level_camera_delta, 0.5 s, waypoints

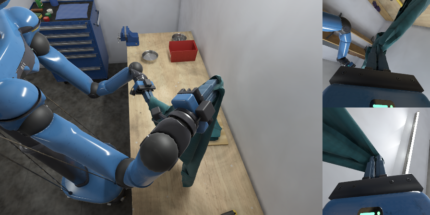R 139 340 313, 60 1 80, -50 -78 39, 7. L -26 689 517, 41 14 -90, 79 44 42, 8. Base. Camera 1991, 2 81 58, 100 -3 0

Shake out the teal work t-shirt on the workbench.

R513495490517519532499 L462444510496503520498 B500500500
